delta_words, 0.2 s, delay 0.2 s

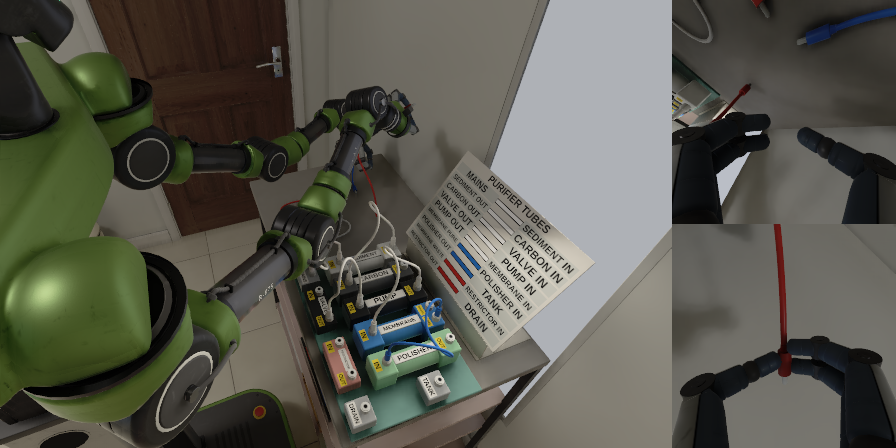R 197 503 971, 37 22 90, -59 -69 42, 5, tips 0 -11 126, 12 11 130, -12 12 131. L 125 795 1095, 40 80 -45, 35 31 88, 26, tips 0 22 129, 12 -21 130, -12 -21 130. Base. Camera 1757, 1 70 72, 100 -1 0

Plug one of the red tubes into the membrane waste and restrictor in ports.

R right 0 close 5t500511494i500490495m500488493 L left 18 down 40 near 32 tipnear 4 ccw 1 tipright 3 open 1t500499500i500500500m500500500 B500500500
